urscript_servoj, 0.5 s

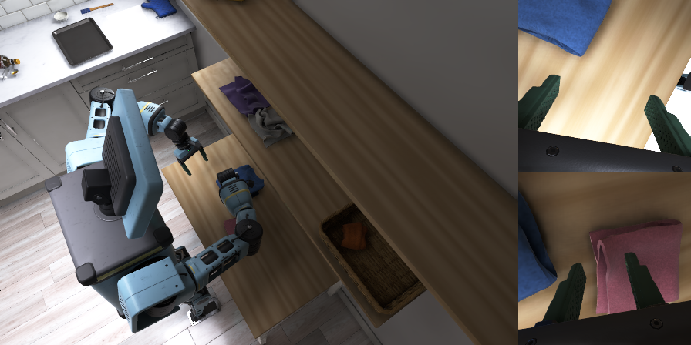R joints 78 -3 -102 74 69 -95 81, 394 6 857, 3 -35 -93, 0 -94 35, 43. L joints 74 76 -87 128 83 -57 -25, 325 263 954, 10 -39 -92, -97 -26 0, 90. Torso joints 517. Base. Camera 158 -553 2236, 26 43 -87, 85 -53 -1
servoj([1.3628, -0.0487, -1.7834, 1.2944, 1.2017, -1.6538, 1.4180]) # right
rq_move(156) # right
servoj([1.2851, 1.3284, -1.5105, 2.2427, 1.4491, -0.9875, -0.4353]) # left
rq_move(46) # left
set_torso([0.517])
set_base([0.000, 0.000, 0.0000])

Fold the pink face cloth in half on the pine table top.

servoj([1.3878, 0.1381, -1.7405, 1.7243, 1.1866, -1.6320, 1.6370]) # right
rq_move(125) # right
servoj([1.2863, 1.3295, -1.5095, 2.2441, 1.4493, -0.9881, -0.4349]) # left
